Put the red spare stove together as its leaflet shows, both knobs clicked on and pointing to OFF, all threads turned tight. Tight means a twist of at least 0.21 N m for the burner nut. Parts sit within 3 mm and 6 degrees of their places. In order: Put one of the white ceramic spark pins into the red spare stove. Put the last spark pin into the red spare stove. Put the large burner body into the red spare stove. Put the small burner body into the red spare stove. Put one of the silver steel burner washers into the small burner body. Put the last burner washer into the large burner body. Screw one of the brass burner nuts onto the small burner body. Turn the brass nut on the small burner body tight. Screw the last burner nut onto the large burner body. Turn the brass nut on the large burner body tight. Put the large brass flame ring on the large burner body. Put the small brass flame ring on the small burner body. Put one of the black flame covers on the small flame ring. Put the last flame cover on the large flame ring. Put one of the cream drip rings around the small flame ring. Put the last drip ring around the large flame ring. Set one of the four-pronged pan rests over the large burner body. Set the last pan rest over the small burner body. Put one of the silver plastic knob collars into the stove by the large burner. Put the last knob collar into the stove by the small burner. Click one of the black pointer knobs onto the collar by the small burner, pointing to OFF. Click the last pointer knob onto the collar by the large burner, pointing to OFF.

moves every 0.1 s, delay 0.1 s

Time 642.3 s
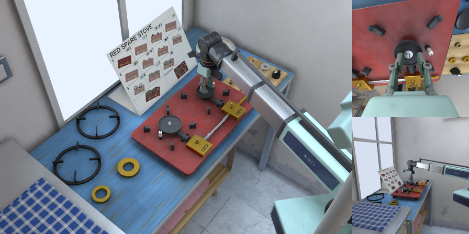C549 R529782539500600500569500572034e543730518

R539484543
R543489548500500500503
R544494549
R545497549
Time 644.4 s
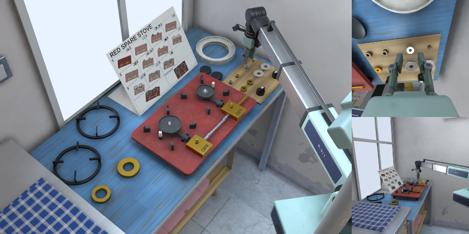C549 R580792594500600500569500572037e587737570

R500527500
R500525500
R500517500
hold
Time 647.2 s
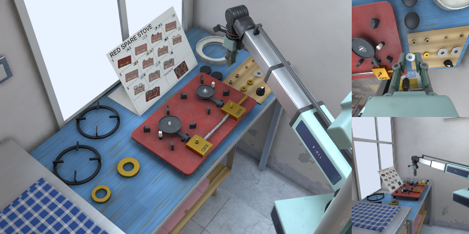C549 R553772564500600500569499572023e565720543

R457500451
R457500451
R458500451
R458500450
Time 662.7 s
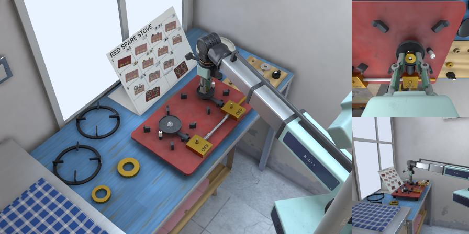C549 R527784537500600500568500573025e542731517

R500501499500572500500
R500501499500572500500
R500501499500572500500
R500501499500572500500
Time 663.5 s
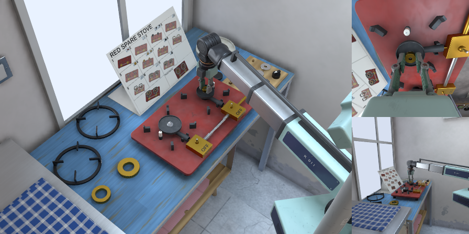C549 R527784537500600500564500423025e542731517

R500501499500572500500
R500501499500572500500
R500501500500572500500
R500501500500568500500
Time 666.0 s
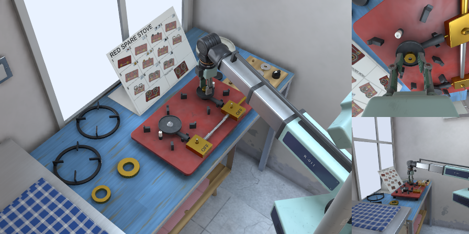C549 R527784537500600500555500417036e542731517

R500500500500429500500
R500500500500428500500
R500500500500428500500
R500500500500429500500
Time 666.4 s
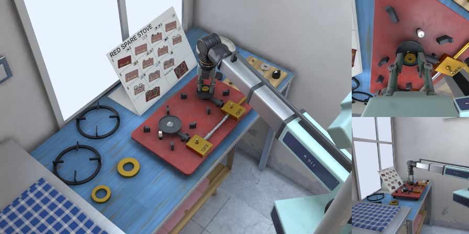C549 R527784537500600500599500486036e542731517

R500500500500429499500
R500500500500429499500
R500500500500429500500
R500500500500429500500
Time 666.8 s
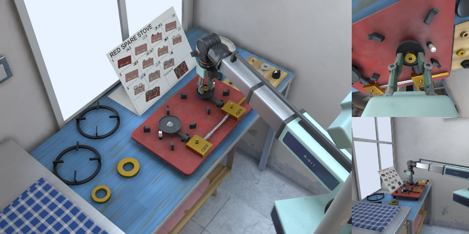C549 R527784537500600500576500565036e542731517

R500500500500429500500
R500500500500429500500
R500500500500429500500
R500500500500428500500
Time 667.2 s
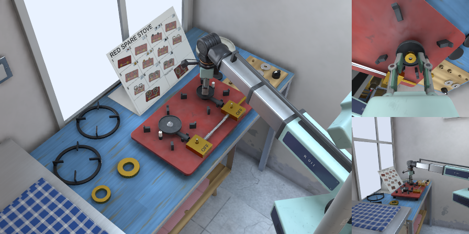C549 R527784537500600500502500600036e542731517

R500500500500428500500
R500500500500429500500
R500500500500429500500
R500500500500429500500
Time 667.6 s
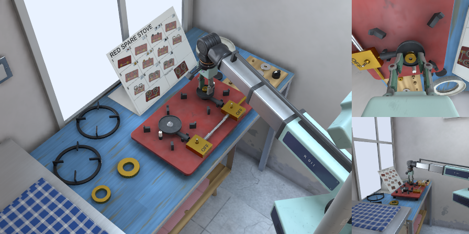C549 R527784537500600500427500568036e542731517

R500500500500429500500
R500500500500441500500
R500500500500464500500
R500500500500484500464
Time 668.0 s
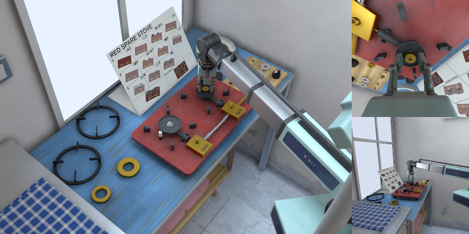C549 R527784537500600500400500497036e542731517

hold
hold
hold
hold
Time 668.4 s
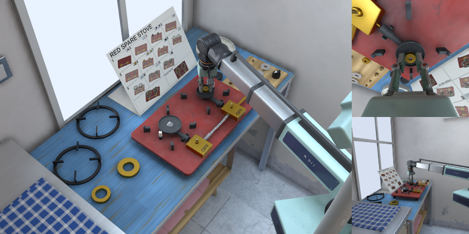C549 R527784537500600500401500490025e542731517

hold
R500500500500513500500
R500501500500535500500
R500501500500556500500
R500501500500567500500
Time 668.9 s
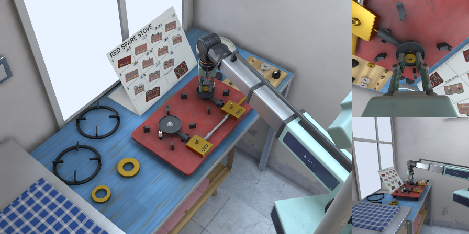C549 R527784537500600500401500513025e542731517

R500501500500570500500
R500501500500571500500
R500501500500571500500
R500501500500571500500
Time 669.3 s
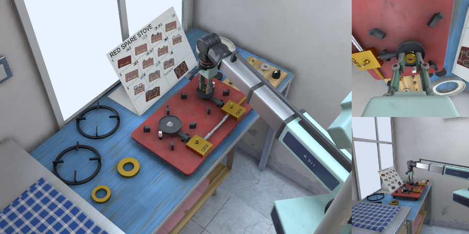C549 R527784537500600500442500582025e542731517

R500501500500571500500
R500501500500571500500
R500501500500572500500
R500501500500572500500
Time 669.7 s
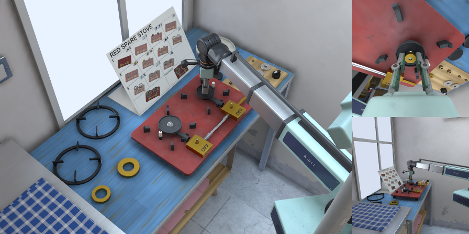C549 R527784537500600500522500597025e542731517

R500501499500571500500
R500501499500571500500
R500501499500571500500
R500501499500572500500
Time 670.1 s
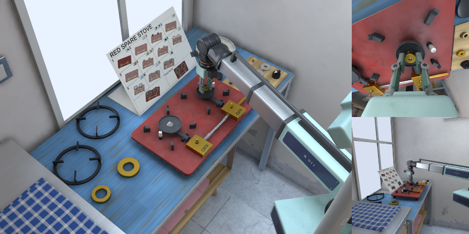C549 R527784537500600500588500548025e542731517

R500501499500571500500
R500501499500571500500
R500501499500571500500
R500501499500572500500
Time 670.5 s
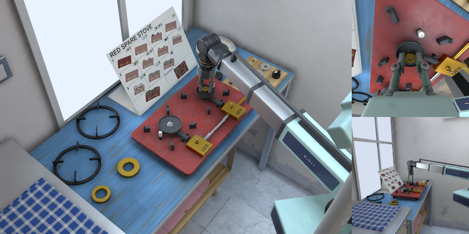C549 R527784537500600500594500466025e542731517

R500501499500572500500
R500501499500571500500
R500501499500571500500
R500501499500571500500
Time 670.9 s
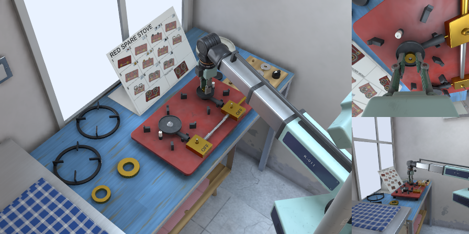C549 R527785537500600500537500407025e542731517

R500501499500571500500
R500501499500571500500
R500501500500559500500
R500501500500537500500
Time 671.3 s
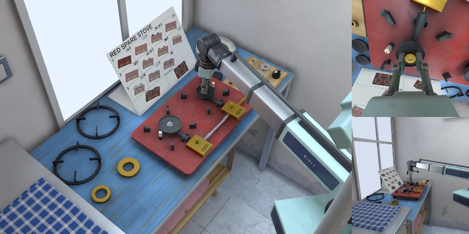C549 R527785537500600500456500410025e542731517

hold
hold
hold
hold
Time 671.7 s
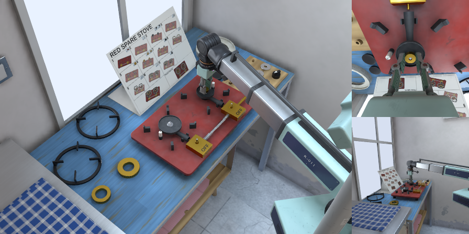C549 R527785537500600500437500423025e542731517

R500501500500500500511
hold
hold
hold
R500499500500495500500
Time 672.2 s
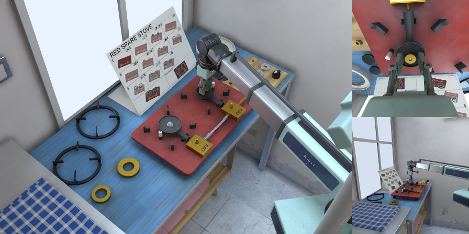C549 R528785537500600500436500423036e542731517

R500500500500476500500
R500500500500454500500
R500500500500438500500
R500500500500431500500
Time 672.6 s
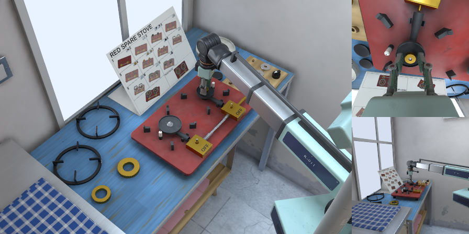C549 R528785537500600500456500410036e542731517

R500500500500429500500
R500500500500429500500
R500500500500429500500
R500500500500429500500
